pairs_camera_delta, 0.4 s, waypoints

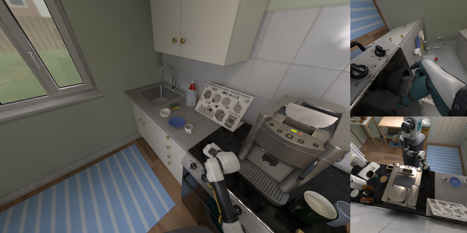R 218 229 679, 44 44 79, -63 -48 61, 70, tips 15 -11 123, 16 104 124, 6 44 74, -10 40 66, -22 39 60. Base. Camera 1575, 0 -80 -60

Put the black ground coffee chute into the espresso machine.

position x=+0 y=+7 z=+6 rotation rx=+0.0 ry=+0.0 rz=+0.0 grip=-1 thumb thumb_x=+0 thumb_y=+1 thumb_z=+0 index index_x=+0 index_y=+0 index_z=+0 middle middle_x=+0 middle_y=+0 middle_z=-1 ring ring_x=+0 ring_y=+0 ring_z=+0 little little_x=+0 little_y=+0 little_z=+0 | base forward=+0 left=+0 turn_left=+0.0
